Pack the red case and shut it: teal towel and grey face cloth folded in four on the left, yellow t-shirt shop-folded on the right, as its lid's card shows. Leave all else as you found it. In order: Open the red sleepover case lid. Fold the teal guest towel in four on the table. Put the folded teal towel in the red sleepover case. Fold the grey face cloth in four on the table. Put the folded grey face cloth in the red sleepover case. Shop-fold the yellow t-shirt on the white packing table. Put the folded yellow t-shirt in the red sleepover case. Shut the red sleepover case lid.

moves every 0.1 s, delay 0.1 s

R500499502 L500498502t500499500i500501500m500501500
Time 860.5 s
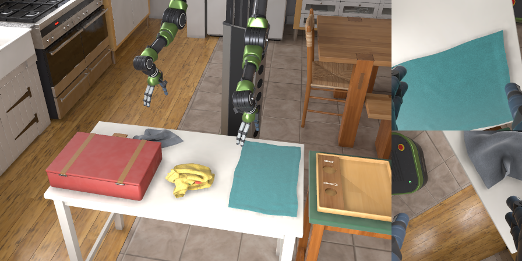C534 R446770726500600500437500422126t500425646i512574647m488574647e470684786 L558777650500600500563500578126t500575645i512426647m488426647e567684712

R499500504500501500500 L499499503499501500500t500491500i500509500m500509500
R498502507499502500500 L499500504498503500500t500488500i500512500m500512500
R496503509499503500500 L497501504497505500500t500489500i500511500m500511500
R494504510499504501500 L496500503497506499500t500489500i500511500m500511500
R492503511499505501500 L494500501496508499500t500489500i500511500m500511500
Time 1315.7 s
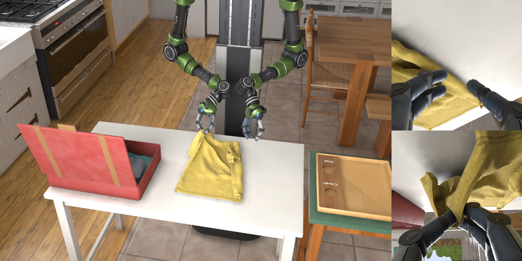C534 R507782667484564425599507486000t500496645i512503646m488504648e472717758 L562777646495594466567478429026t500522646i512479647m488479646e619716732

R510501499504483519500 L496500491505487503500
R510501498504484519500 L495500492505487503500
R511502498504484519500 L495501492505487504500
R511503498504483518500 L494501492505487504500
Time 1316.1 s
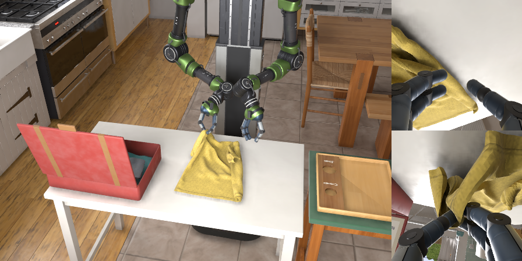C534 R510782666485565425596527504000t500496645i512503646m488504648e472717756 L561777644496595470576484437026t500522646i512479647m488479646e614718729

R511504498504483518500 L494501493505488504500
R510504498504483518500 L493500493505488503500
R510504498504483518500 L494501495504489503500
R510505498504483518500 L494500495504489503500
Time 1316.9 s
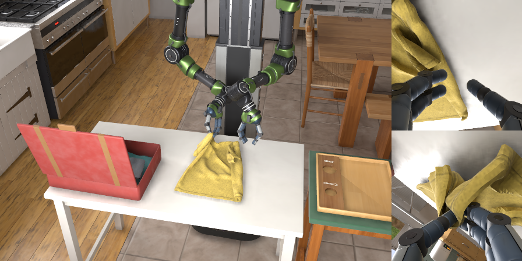C534 R516786665486566426570559540000t500496645i512503646m488504648e473718753 L557778640495598478590495456026t500522646i512479647m488479646e604720721

R509508498504482518500 L498500499501496501500
R509510499504482517500
R509513499504481517500
R508516499504481516500
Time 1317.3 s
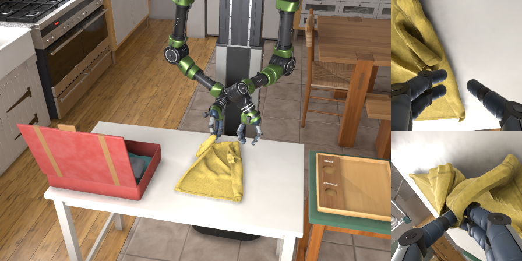C534 R519788664487567427552568553000t500496645i512503646m488504648e473718753 L557778639495598480592496460026t500522646i512479647m488479646e603720720

R507519499504481516500
R507520499504481516500
R506520500503483514500
R505518500503485512500
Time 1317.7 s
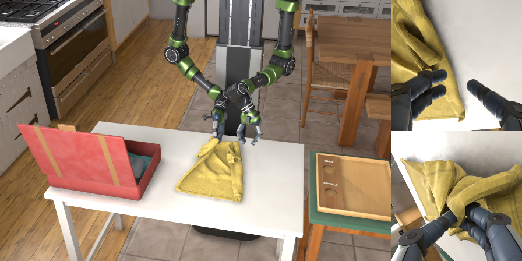C534 R521793663490568427528572564000t500496645i512503646m488504648e473718753 L557778639495598479592496460026t500522646i512479647m488479646e603720720

R504515500502488509500
R504511500502490507500
hold
R501503501
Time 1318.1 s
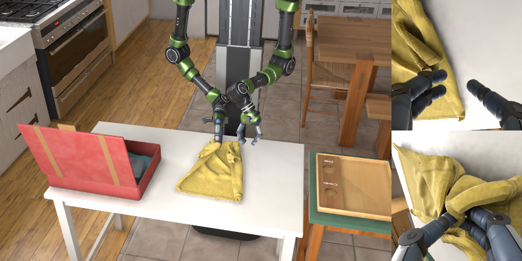C534 R523799663493569428509572568000t500496645i512503646m488504648e474718753 L557778639495598479592496460026t500522646i512479647m488479646e603720720

hold
hold
hold
L500499500500498501500t500504500i500496500m500496500
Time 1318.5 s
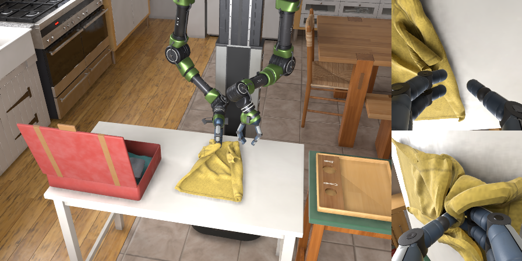C534 R523799663493569428507572569000t500496645i512503646m488504648e474718753 L557778639495598479592496460026t500522646i512479647m488479646e603720720

R501500500501500501500 L499499498499496502500t500509500i500491500m500491500
L497498496497492504500
R501499500502499500500 L495497494496489505500
L493496492495485507500
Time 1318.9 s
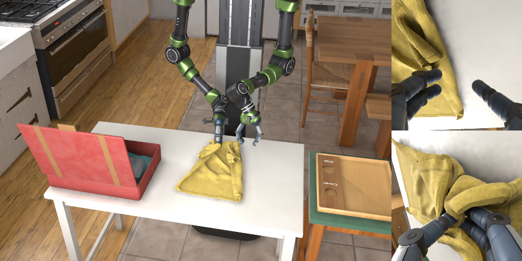C534 R523799663493570429507572570000t500496645i512503646m488504648e474718753 L556778638494597478594498465042t500530646i512471647m488472646e602720719

R500499501502499500500 L491495491494482508500
R500499501502499500500 L490494490493480509500
R500499501502499500500 L489494489493479510500
R500499501503499500500 L488494489493479510500
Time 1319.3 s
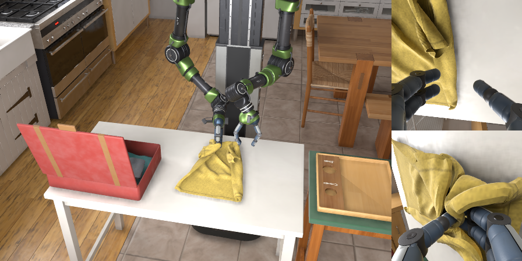C534 R523799663494572431506570571000t500496645i512503646m488504648e474718754 L553776634490595469599505485044t500531646i512470647m488470646e600720717

L488494489494478511500
R500500500503499500500 L487494489494478511500
R500500500503499500500 L486494489495478511500
R500499500503499500500 L486494490495478511500
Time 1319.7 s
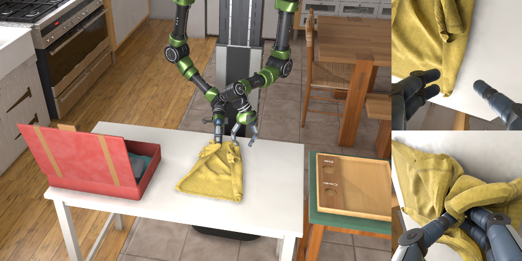C534 R523799663495573432506568573000t500496645i512503646m488504648e473717755 L549774631488591461599515504044t500531646i512470647m488470646e598720715

R500499501503499500500 L485494490496478510500
R500499501502499500500 L485494491497478511500
R500499501502499500500 L484495491498478511500
R500500501503499500500 L483495491499478512500
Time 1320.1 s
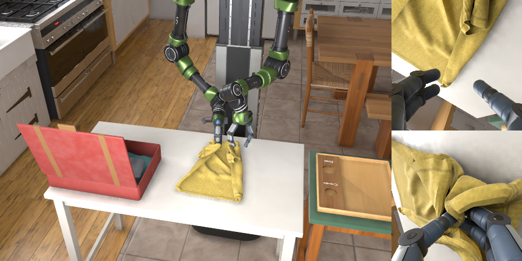C534 R523799663495576435505566575000t500496645i512503646m488504648e473717756 L544773627488588454592528529044t500531646i512470647m488470646e594720711

R501499500503499500500 L483495492500478512500
R501499500503499500500 L482495492500478512500
R501499500503499500500 L482495493501478512500
L481495493501478512500
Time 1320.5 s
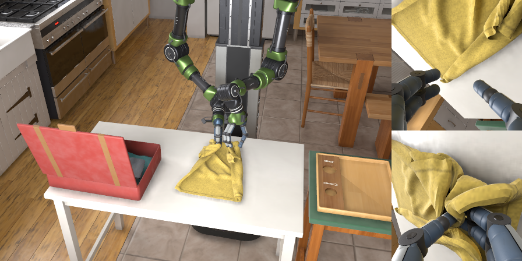C534 R523799663496577437505563577000t500496645i512503646m488504648e473717757 L539771625488586451580537546044t500531646i512470647m488470646e591720708

R500499501502499500500 L481496493502479513500
R500499501502498500500 L480496494502479514500
R500499501502498500500 L480496495502479514500
R500499501503499500500 L480496496502479514500
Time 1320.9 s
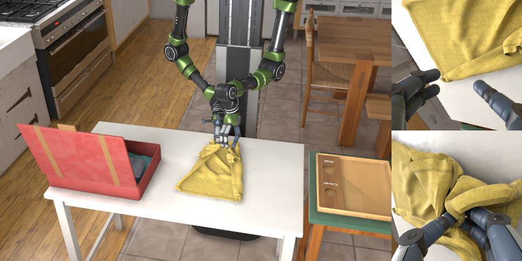C534 R523799663497579439504561579000t500496645i512503646m488504648e472717758 L533770622488586450562546563044t500531646i512470647m488470646e588719703

L479496495502479514500
R501500501502499500500 L479496496502479514500
R501500501502499501500 L479497496503479514500
R501500500502499500500 L479497497503480514500
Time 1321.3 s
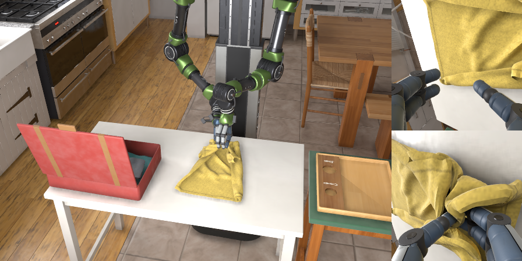C534 R523799663497581441503559581000t500496645i512503646m488504648e472717759 L526769621487585449536552577044t500531646i512470647m488470646e585718700

R500499500503499500500 L479497497503480514500
L479497498503479514500
R500499501502499500500 L479496498503479513500
R501499501502499500500 L479497498503479513500
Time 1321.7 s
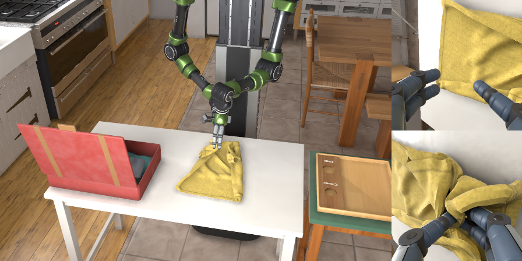C534 R523799663498582443503557582000t500496645i512503646m488504648e472716759 L520769620486584448514553583044t500531646i512470647m488470646e583717698

R501500501502499500500 L480497499504479512500
R501500500503499500500 L481498500504478511500
L482497500505478511500
R500499500502499500500 L482497500505478510500
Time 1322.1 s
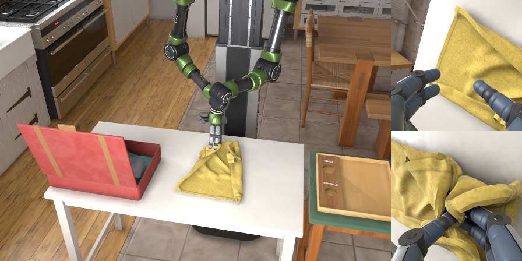C534 R523799663498583445502555583000t500496645i512503646m488504648e472716760 L514768619488585448489550586044t500531646i512470647m488470646e581717697

R500499501502499500500 L483497500506478510500
R500499501502499500500 L483498500506478510500
R501499501502499500500 L484498501507478509500
R501499500502499501500 L484498501507477509500
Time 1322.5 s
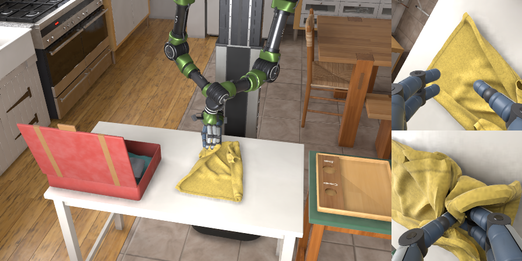C534 R523799663499585447501553585000t500496645i512503646m488504648e473716760 L508768619491587451464543583044t500531646i512470647m488470646e579716695

R501500500502499500500 L485497500507477509500
R501500500502499500500 L486498500507477508500
R501500501502499500500 L487498501508478508500
R500500501502499500500 L487498501508478508500
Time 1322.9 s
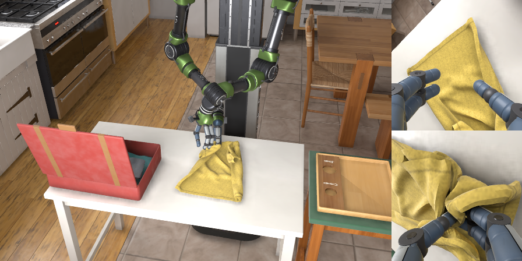C534 R523799663499586449501551586000t500496645i512503646m488504648e473716761 L504767619495590456441533574044t500531646i512470647m488470646e577715693

L487498501509478508500
R500500500502499500500 L488498501509478508500
L489498501509478507500
R501499500502500500500 L489498500510478507500
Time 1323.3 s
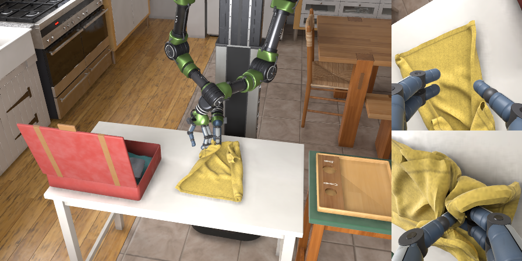C534 R523799663500587450500550587000t500496645i512503646m488504648e473716761 L500767619497593464423521561044t500531646i512470647m488470646e575714691

L490498500510479507500
R501500501502500500500 L490498501510479507500
L491498501510479507500
R501500501502499500500 L492499502509481506500
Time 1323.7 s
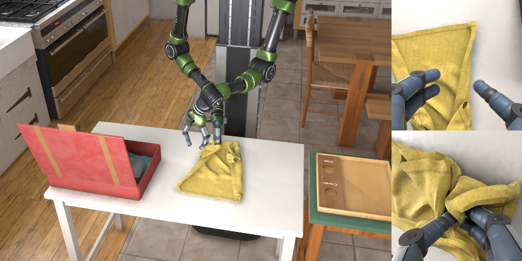C534 R523799663500588452500548588000t500496645i512503646m488504648e473716761 L496767619497597474409508541044t500531646i512470647m488470646e573713689

L494499501508483505500
L496499501507487504500
L497499501505490503500
hold
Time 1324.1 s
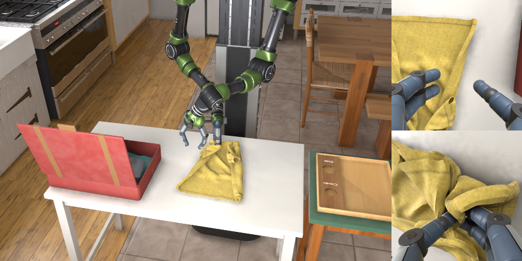C534 R523799663500588453499547588000t500496645i512503646m488504648e474716762 L494767620496598481404502528044t500531646i512470647m488470646e573712688

hold
hold
hold
hold
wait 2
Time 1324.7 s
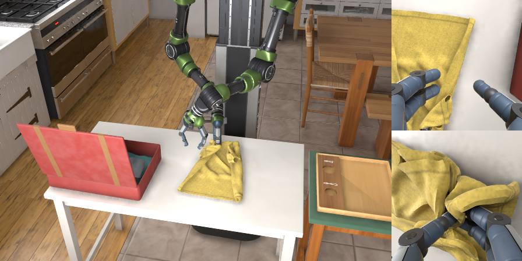C534 R523799663500588453499547588000t500496645i512503646m488504648e474716762 L494767620496598483403500524044t500531646i512470647m488470646e573712688

L502499501
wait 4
R501500501
R502500502 B502500500
R503500504 B504499500
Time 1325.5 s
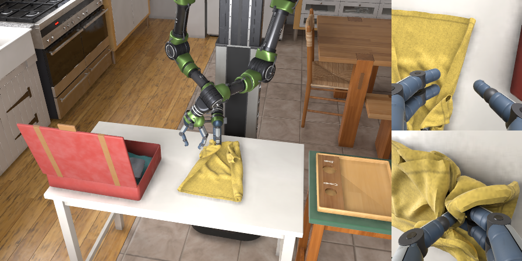C534 R523799663500588453499547588000t500496645i512503646m488504648e474716762 L494767620496598483403500524044t500531646i512470647m488470646e573712688

R504500506 B506498500
R505500509 B508497500
R506500512 B510497500
R508499514 B511497499
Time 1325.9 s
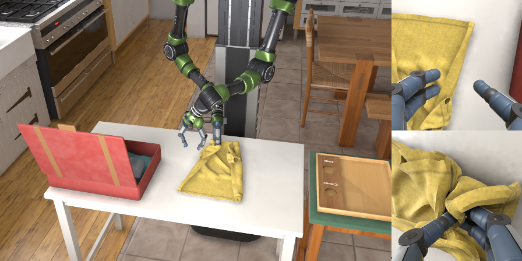C534 R522800662500588453499547588000t500496645i512503646m488504648e472716759 L493767617496598483403500524044t500531646i512470647m488470646e572712686

R509500515 B512497499
R510499517 B514496499
R511500518 B515496500
R512500519 B516495500
